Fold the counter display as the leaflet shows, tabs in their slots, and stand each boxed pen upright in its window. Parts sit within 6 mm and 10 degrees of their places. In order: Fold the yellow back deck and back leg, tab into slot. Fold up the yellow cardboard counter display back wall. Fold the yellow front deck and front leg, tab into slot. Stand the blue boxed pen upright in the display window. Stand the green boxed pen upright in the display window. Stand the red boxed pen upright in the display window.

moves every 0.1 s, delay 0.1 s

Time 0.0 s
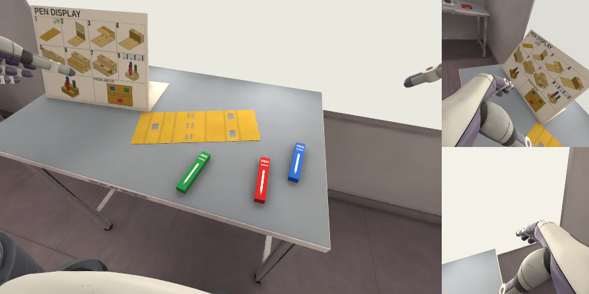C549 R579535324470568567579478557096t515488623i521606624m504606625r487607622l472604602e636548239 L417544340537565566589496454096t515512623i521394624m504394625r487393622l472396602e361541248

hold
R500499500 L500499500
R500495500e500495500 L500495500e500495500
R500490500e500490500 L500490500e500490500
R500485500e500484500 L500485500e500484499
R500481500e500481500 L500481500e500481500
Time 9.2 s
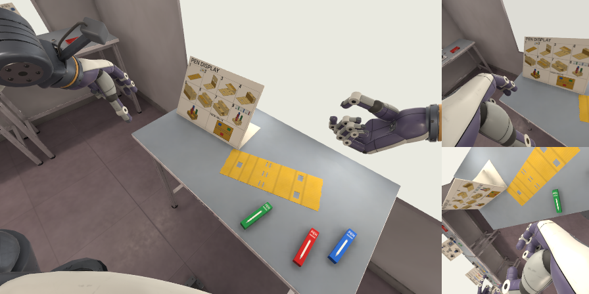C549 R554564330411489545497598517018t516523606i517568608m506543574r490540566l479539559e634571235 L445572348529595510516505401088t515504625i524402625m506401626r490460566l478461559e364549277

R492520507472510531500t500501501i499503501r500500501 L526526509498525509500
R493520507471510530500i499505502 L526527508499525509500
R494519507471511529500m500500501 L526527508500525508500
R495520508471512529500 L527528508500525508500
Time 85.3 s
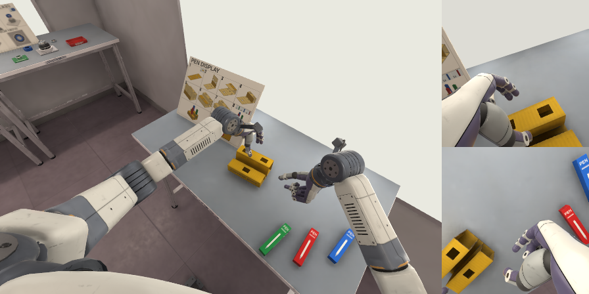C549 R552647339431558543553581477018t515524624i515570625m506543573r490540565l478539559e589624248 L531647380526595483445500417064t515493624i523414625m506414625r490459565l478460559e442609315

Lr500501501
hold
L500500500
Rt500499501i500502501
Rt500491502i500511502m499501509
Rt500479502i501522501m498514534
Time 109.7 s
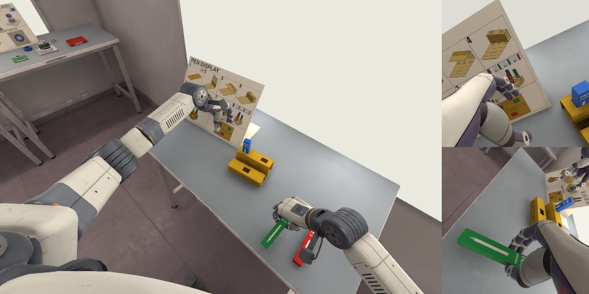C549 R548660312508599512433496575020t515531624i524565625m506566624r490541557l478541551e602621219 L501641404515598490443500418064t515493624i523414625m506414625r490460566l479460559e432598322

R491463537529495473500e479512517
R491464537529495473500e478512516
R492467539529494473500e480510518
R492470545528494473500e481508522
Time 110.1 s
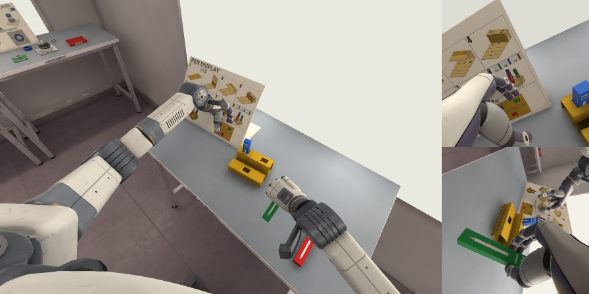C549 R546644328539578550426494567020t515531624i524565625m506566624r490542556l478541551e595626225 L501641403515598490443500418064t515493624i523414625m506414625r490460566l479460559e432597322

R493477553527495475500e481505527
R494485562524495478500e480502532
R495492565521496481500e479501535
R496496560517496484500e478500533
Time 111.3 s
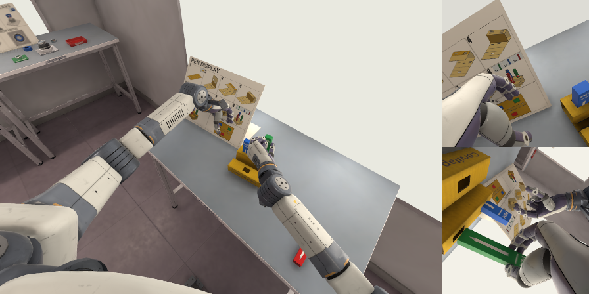C549 R540634372556516581418500557020t515531624i524565625m506566624r490542556l478541551e575628249 L501641403515598490443500418064t515493624i523414625m506414625r490460566l479460559e432598322

hold
R501501500501500502500
R503500498502500504500
R503501498502500504500
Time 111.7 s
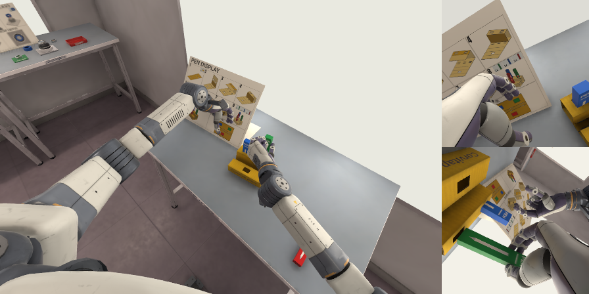C549 R540634371556517581418498557020t515531624i524565625m506566624r490542556l478541551e575629249 L501641403515598490443500418064t515493624i523414625m506414625r490460566l479460559e432598322

R502501498
R501502500
R500502500
R499503501
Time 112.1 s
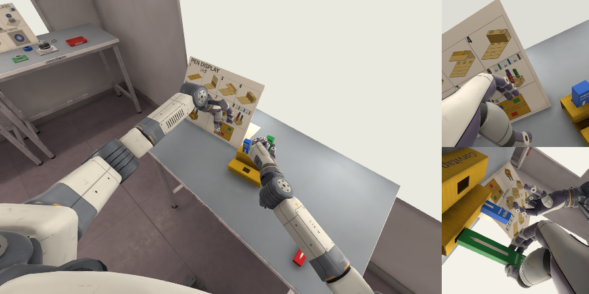C549 R541635371556517581418495557020t515531624i524565625m506566624r490542556l478541551e575629247 L501641403515598490443500418064t515493624i523414625m506414625r490460566l479460559e432598322

R500503500
R500503500
R500503499
hold
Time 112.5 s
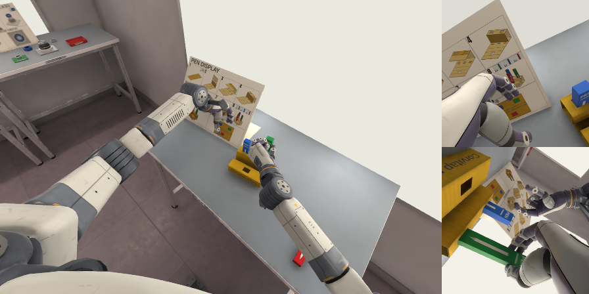C549 R541636371556517581418495557020t515531624i524565625m506566624r490542556l478541551e574630247 L501641403515598490443500418064t515493624i523414625m506414625r490460566l479460559e432598322

R500501500
hold
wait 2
R500505500
R500511500
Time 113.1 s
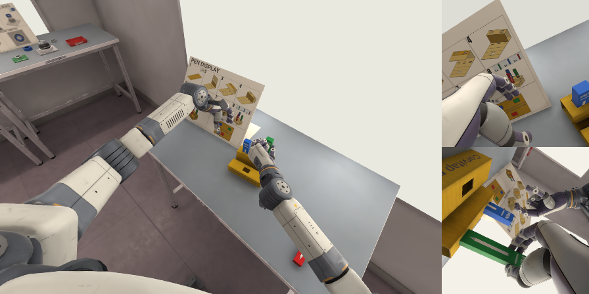C549 R541637371556517581418495557020t515531624i524565625m506566624r490542556l478541551e574630247 L501641403515598490443500418064t515493624i523414625m506414625r490460566l479460559e432598322

R499517499
R500519499
R500520500
R500520500
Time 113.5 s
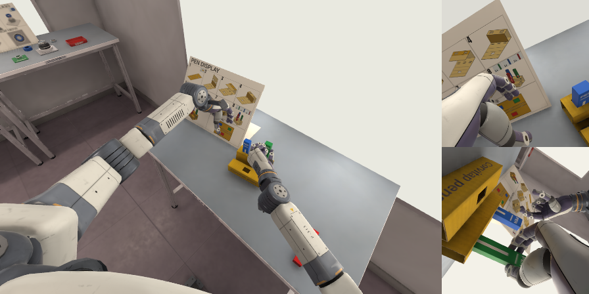C549 R541643371556517581418495557020t515531624i524565625m506566624r490542556l478541551e570631245 L501641403515598490443500418064t515493624i523414625m506414625r490460566l479460559e432598322

R500517500
R500515499
R500512500
R500510500
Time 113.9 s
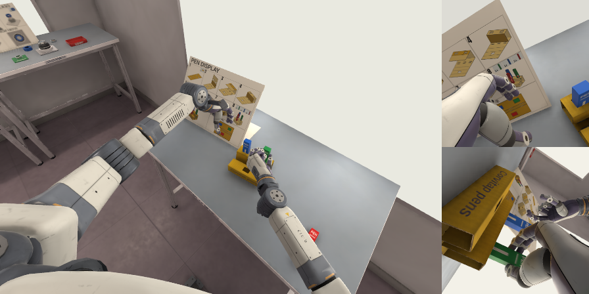C549 R541650371556517581418495557020t515531624i524565625m506566624r490542556l478541551e566633243 L501641403515598490443500418064t515493624i523414625m506414625r490460566l479460559e432598322

Ri497482494m500487496r500501499l500501500
hold
hold
Rt502516495i499491497m499494497
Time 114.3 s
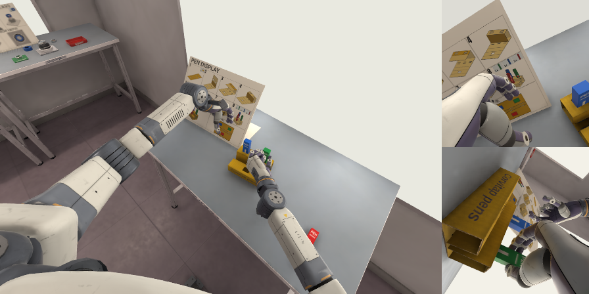C549 R541652371556517581418495557020t515531624i523565625m507566625r490543556l478542551e563633242 L501641404515598490443500418064t515493624i523414625m506414625r490460566l479460559e432598322

Rt500501500i501500500m499500500r500499500l500499500
Rt500498500i501502500m500502500
R500501500t500496500i500504500m500504500
Rt501489500i500510500m500510500r500499502l501500501
Rt501487500i500510500m500511500r500499504l501498505
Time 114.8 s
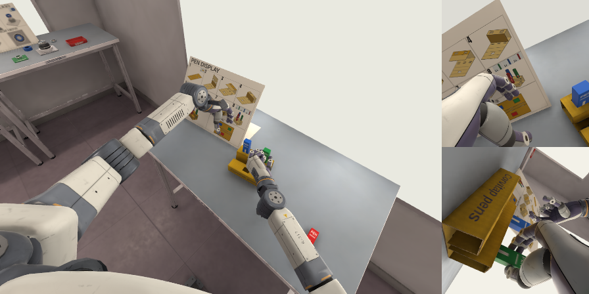C549 R541652371556517581418495557025t514528624i524568626m506568625r490542556l478541551e563633242 L501641403515598490443500418064t515493624i523414625m506414625r490460566l479460559e432598322

Rt501492500i500506500m500505500r500499507l501499504
Rt500497500r500499506l501498504
Rl500499504
Rr500500502l500499504
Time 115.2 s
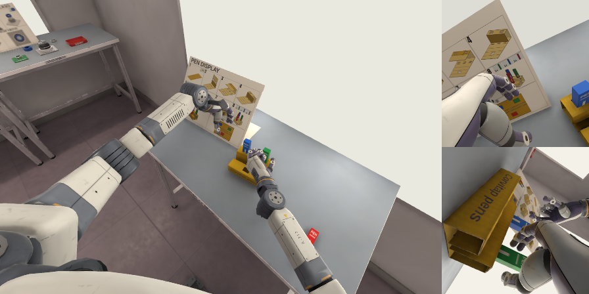C549 R541652371556517581418495557045t515517624i524577626m506577625r490540562l479540555e563633242 L501641403515598490443500418064t515493624i523414625m506414625r490460566l479460559e432598322

Rr500500502l500500503
Rr500500502
hold
hold
R497498493500500501500
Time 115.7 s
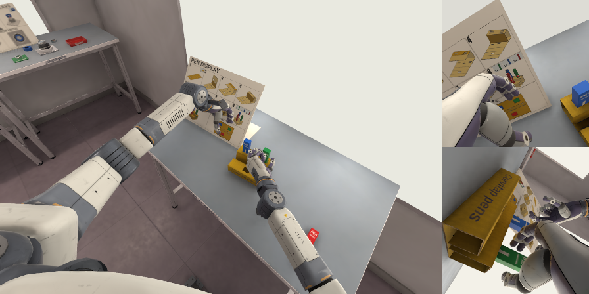C549 R541652371556517581418495557045t515517624i524576626m506576625r490540565l478539559e563633242 L501641403515598490443500418064t515493624i523414625m506414625r490460566l479460559e432598322

R491496480498500502500
R494492470495501504500e525500485
R504489466489501509500e543494489
R514489466484501512500
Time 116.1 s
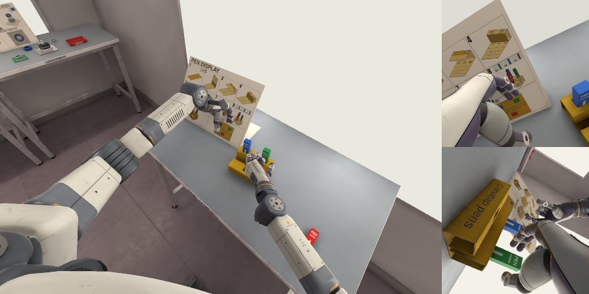C549 R539650362555523580419495558044t515517624i524576626m506576625r490540565l479539559e568634238 L501641403515598490443500418064t515493624i523414625m506414625r490460566l479460559e433597322

R518490465480500514500
R524487460475501518500
R529485454471501522500
R534486449467501524500
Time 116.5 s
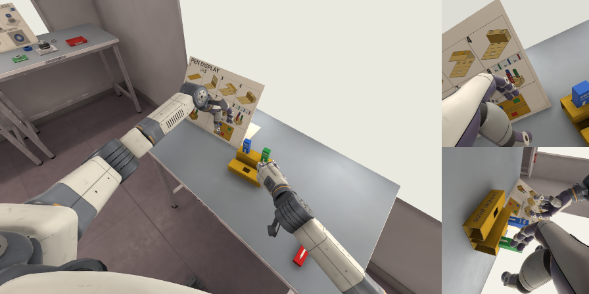C549 R546646347547557568420494560044t515517624i524576626m506576625r490540565l479539559e588628235 L501641403515598489443500418064t515493624i523414625m506414625r490460566l479460559e432598322

R536491447465501525500
R537503447465502525500
R537516448465502526500
R535524452467502524500
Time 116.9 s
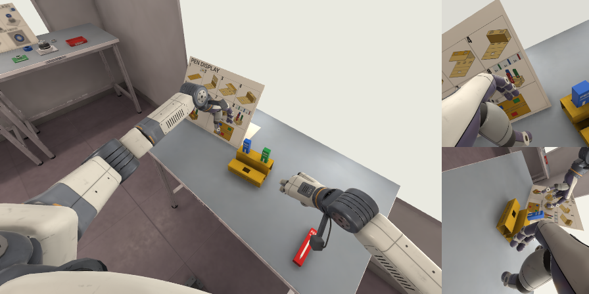C549 R559647324522592532423497563044t515517624i524576626m506576625r490540565l479539559e612613229 L501641403515598490443500418064t515493624i523414625m506414625r490460566l479460559e432598322

R532524458471502522500
R526520466477502518500
R521516474481502515500
R513510484488501509500
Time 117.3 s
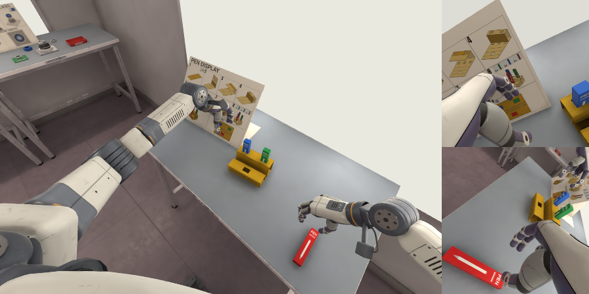C549 R569656306494600495425499566044t515517624i524576626m506576625r490540565l479539559e623601220 L501641403515598490443500418064t515493624i523414625m506414625r490460566l479460559e432598322

R506505493
R502501499
hold
hold
hold
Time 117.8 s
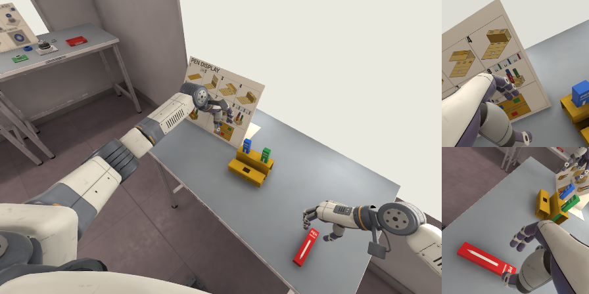C549 R572658303489599488425500566044t515517624i524576626m506576625r490540565l479539559e624600219 L501641403515598490443500418064t515493624i523414625m506414625r490460566l479460559e432598322

R500512500
R500523500
R500530500
R501528500
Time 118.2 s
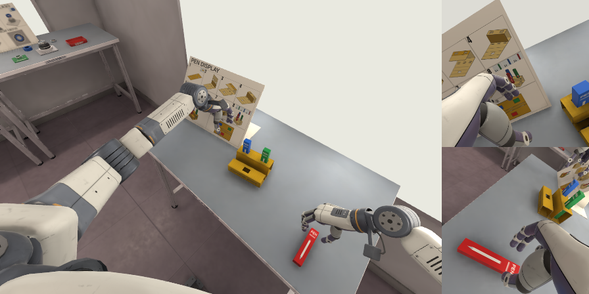C549 R572664303489599488425500566044t515517624i524576626m506576625r490540565l479539559e622601219 L501641403515598490443500418064t515493624i523414625m506414625r490460566l479460559e432598322

R501525500
R500518500500500500500
R500510500
hold
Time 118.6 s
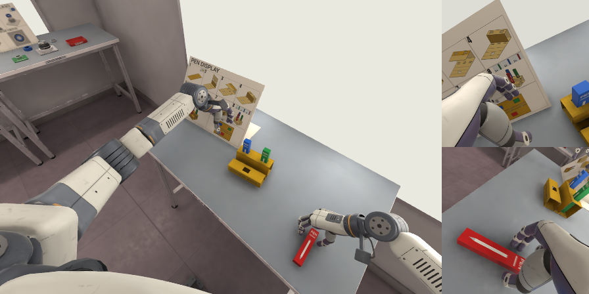C549 R572673303489599488425500566044t515517624i524576626m506576625r490540565l479539559e620605219 L501641403515598490443500418064t515493624i523414625m506414625r490460566l479460559e432598322

R500501500
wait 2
Rt500505500i500494500m500496501
hold
Rt500505500i500494500m500495500
R500502499t500504500i500494500m500494500
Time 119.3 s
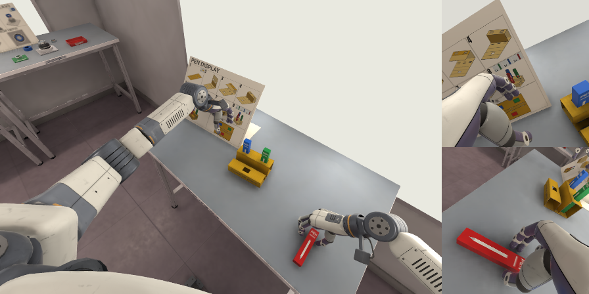C549 R572673303489599488425499566038t515520624i524572626m506575626r490540565l479539559e619606220 L501641403515598490443500418064t515493624i523414625m506414625r490460566l479460559e432598322

Rt500504500i500494500m500494500
Rt500504500i500494500m500495500
Rt500504500i500494500m500494500
Rt500505500i500494500m500494500
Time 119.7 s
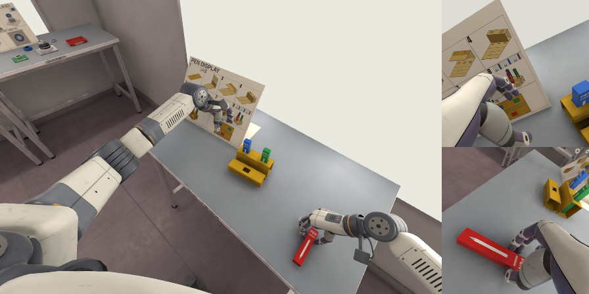C549 R572673303489599488425499566028t515525624i524565626m506571626r490540565l479539559e619606219 L501641403515598490443500418064t515493624i523414625m506414625r490460566l479460559e432598322

Rt500500499i500499500m500494500
Ri500500499m500494499
Rt500500499m500493499
hold
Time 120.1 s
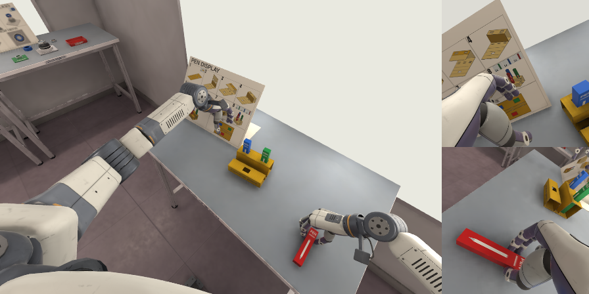C549 R572673303489599488425499566025t515525624i524564626m507566626r490540565l479539559e619606219 L501641403515598490443500418064t515493624i523414625m506414625r490460566l479460559e432598322

Rt500499501m500495500
Rt501506499i499496499m499497499
Rt502519495i498491497m499492496r500500498l500501498
Rt503529490i498486495m499488494r500500497l501500497
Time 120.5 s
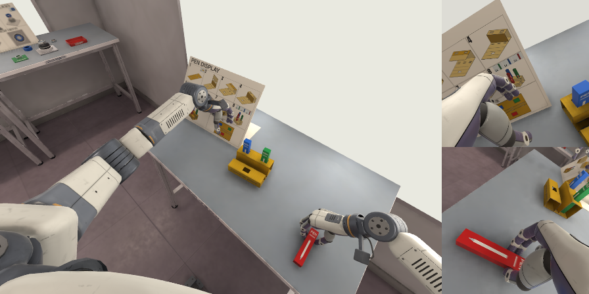C549 R572673303489599488425499566024t515524624i524563625m507563626r490540565l479539559e619606219 L501641403515598490443500418064t515493624i523414625m506414625r490460566l479460559e432598322

Rt503530489i498486495m499487494l501501497
Ri498485495m499486494r500500497l501501498
Rr500500497l501500498
Rl500500498
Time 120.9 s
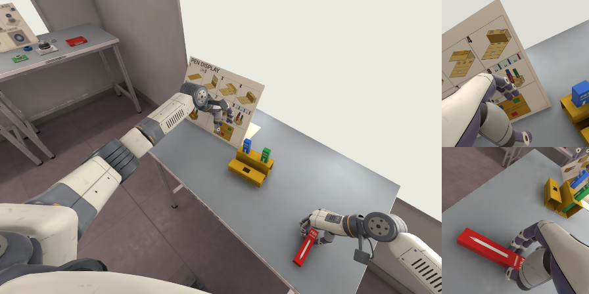C549 R572673303489599488425500566020t515527624i523562625m506562625r490540562l479540556e619606220 L501641403515598490443500418064t515493624i523414625m506414625r490460566l479460559e432598322

Rr500500497l500500498
hold
R500494500503500498500r500501497l500501498
R499481500507499494500
R493469505514499488500t502525491i498486495m500488495l500501498
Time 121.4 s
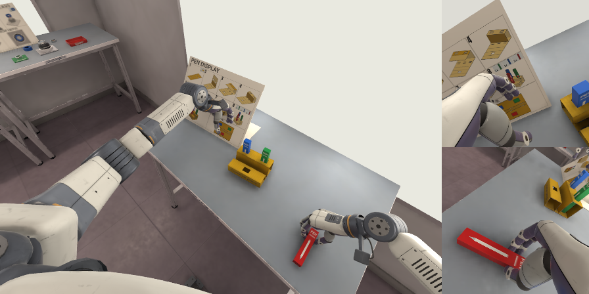C549 R572672303490599489425500566020t515527624i523562625m506562625r491540558l479540553e620605219 L501641403515598490443500418064t515493624i523414625m506414625r490460566l479460559e432598322

R485464512521498483500t501520494i499489496m500491496r499501499
R475466520526498481500t501521493m499490496l500501499
R470470527528498479500t501520494r499501499e480525502
R467473532529498478500t502522494r500502499e468537507
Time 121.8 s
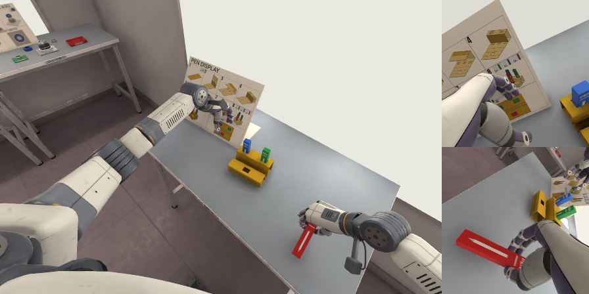C549 R567659308510598515423499564020t515527624i524562625m507562625r490542557l478541551e621603216 L501641404515598490443500418064t515493624i523414625m506414625r490460566l479460559e432598322

R468474534530498477500t503525492i498488496m500488495
R467475535530498476500t503528490i497487495m500487494
R466477536530498476500t503529489i497486495m499486494
R463480541527498478500
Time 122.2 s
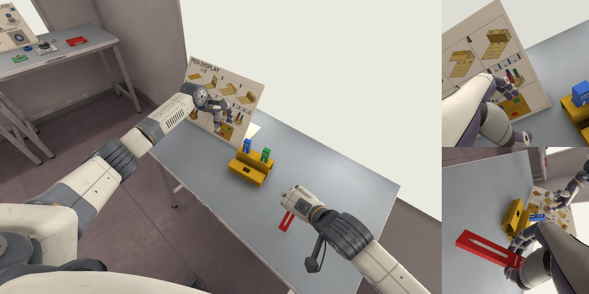C549 R555648323537577552421497561020t514527624i524561625m507562625r490543556l478542551e607618220 L501641403515598490443500418064t515493624i523414625m506414625r490460566l479460559e432597322

R459486547524499481500i498485495
R458492552520499484500
R457496553518498485500
R461497549516498487500
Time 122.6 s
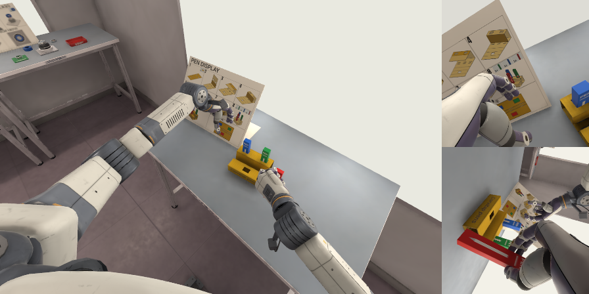C549 R540640342552544573419498559020t514527624i523562625m505562625r490543556l478542551e585630230 L501641403515598490443500418064t515493624i523414625m506414625r490460566l479460559e432597322

R464499543514498489500
R470503535510499491500
R475508527507499494500
R483509517
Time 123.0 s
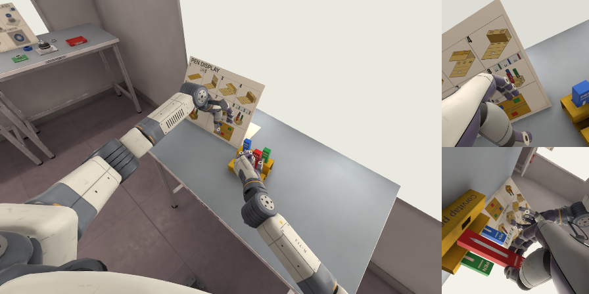C549 R526638359556521580418499558020t514527624i523562625m505562625r490543556l478542551e567633241 L501641403515598490443500418064t515493624i523414625m506414625r490460566l479460559e432597322

R492506508
R498502502500500499500
Rt502521493i499488496m500490496
Rt501520494i499489496m501491496
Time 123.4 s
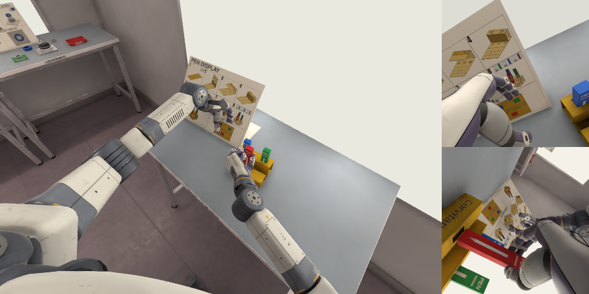C549 R522640364556517581418500557020t514527624i523562625m505562625r490543556l478542551e561633244 L501641403515598490443500418064t515493624i523414625m506414625r490460566l479460559e432597322

hold
hold
R501500500500499502500
R501500500501499503500
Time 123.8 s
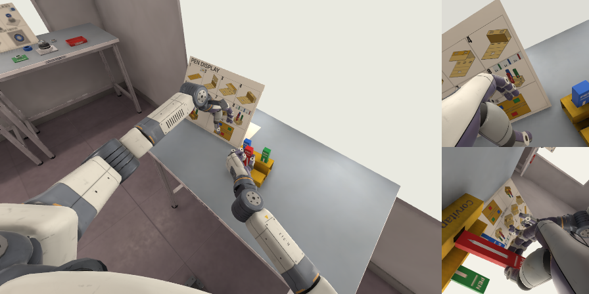C549 R522640364557517581418500557020t514527624i524561625m507562625r490543556l478542551e561633244 L501641403515598490443500418064t515493624i523414625m506414625r490460566l479460559e432597322

R501501500501500503500
hold
R499502500
R499503500
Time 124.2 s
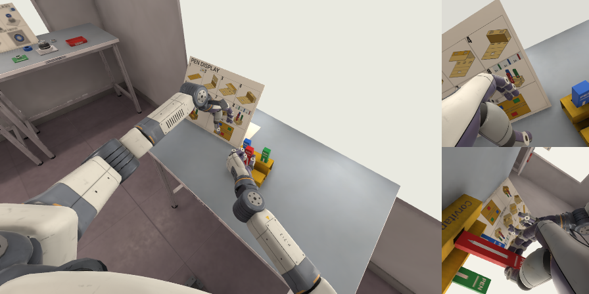C549 R522641364556518581418497557020t514527624i524561625m507562625r490543556l478542551e561633243 L501641403515598490443500418064t515493624i523414625m506414625r490460566l479460559e432597322

R500504499
R501503499t503521494
R501503500
R500504500t504523493m499490496
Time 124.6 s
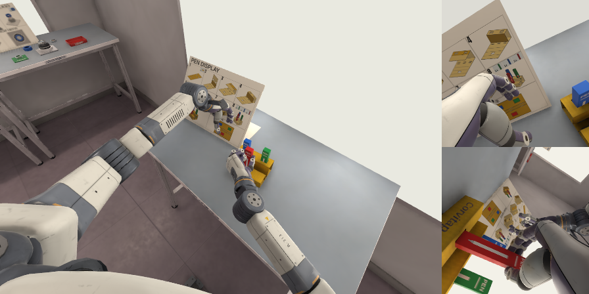C549 R522641364556518581418497557020t514527624i524561625m507562625r490543556l478542551e561633243 L501641403515598490443500418064t515493624i523414625m506414625r490460566l479460559e432597322

Rt504526491i498488496m499489495
Rt505529490i498487496m499487495
Rt505530489i498486495m499487494
hold
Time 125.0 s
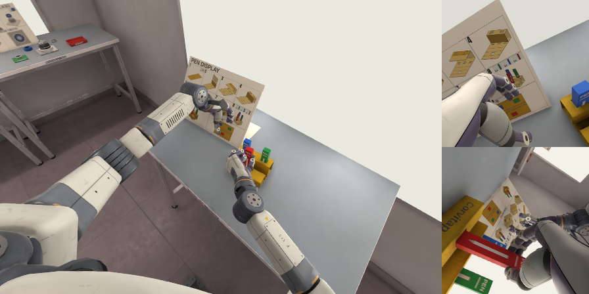C549 R522642364556517581418497557020t513527624i523561625m507562625r490543556l478542551e560633243 L501641404515598490443500418064t515493624i523414625m506414625r490460566l479460559e432598322

hold
R500501500
R500499500
R500497500501500501500
R500497500503500501500
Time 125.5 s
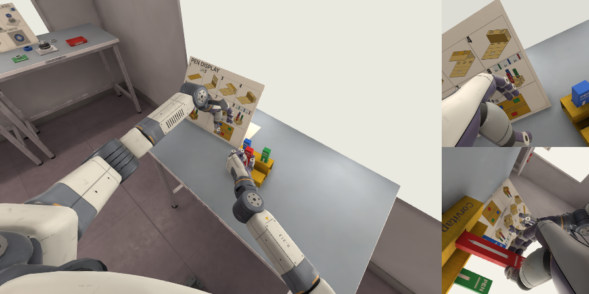C549 R522641364556518581418497557020t514527624i523561625m507562625r490543556l478542551e560633243 L501641403515598490443500418064t515493624i523414625m506414625r490460566l479460559e432597322

R500497499503500501500t505522493i498489496m499490496
Rt504521493i498490496m499491496
hold
hold
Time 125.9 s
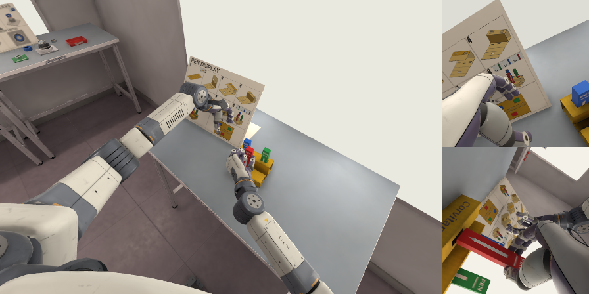C549 R522640363555516582418494557020t516527624i523562625m507562625r490543556l478542551e560634242 L501641403515598490443500418064t515493624i523414625m506414625r490460566l479460559e432597322

hold
hold
R501499500499500498500
R501499500497500495500
R501500501
